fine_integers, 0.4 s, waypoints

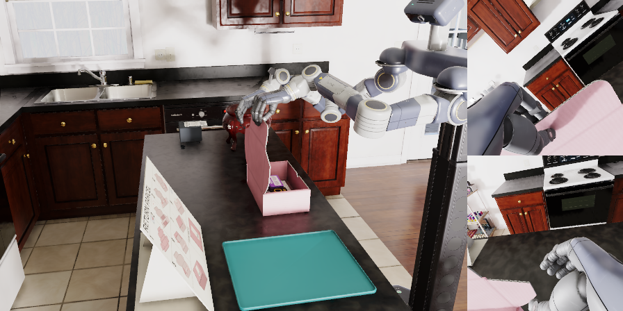R 653 -221 241, 18 69 -70, 97 -24 0, 45, tips 15 16 124, 21 77 125, 4 76 126, -13 77 121, -27 80 109. L 652 -4 296, 39 1 -92, -92 0 -39, 0, tips 15 -38 124, 20 -51 125, 3 -51 124, -13 -51 122, -28 -53 109. Base. Camera 904 1427 750, -10 -92 -37, -99 12 -2
65276,-22108,24090,-19959,-15558,-8353,4543,1481,1631,12433,2064,7700,12526,419,7647,12552,-1253,7735,12142,-2746,7985,10876,65167,-351,29643,-20059,19922,-3946,0,1525,-3824,12384,2038,-5055,12548,337,-5056,12434,-1275,-5051,12180,-2775,-5287,10931,0,0,0

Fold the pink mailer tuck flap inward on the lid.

65217,-22088,24119,-19963,-15559,-8353,4552,1486,1604,12414,2061,7726,12516,415,7700,12486,-1256,7750,12140,-2743,7980,10875,62540,-381,28174,-18127,17779,-6702,0,1914,-6922,10807,1922,-3251,11681,440,-4289,12031,-1185,-4601,11995,-2710,-5107,10873,5,12,-3
